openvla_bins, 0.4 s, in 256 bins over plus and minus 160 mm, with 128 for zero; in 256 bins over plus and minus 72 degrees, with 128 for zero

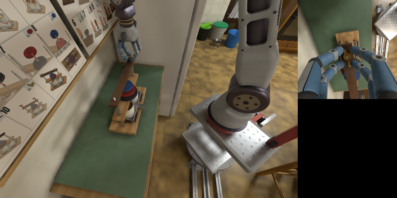R -91 -213 668, 0 62 79, 96 23 -18, 14, tips 18 -15 147, 18 15 147, -18 15 147, -18 -15 147. Base. Camera 688, 0 -61 -79

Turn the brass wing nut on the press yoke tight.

128 125 124 128 120 118 26 128 128 128 128 128 128 128 128 128 128 128 128 128 128 128
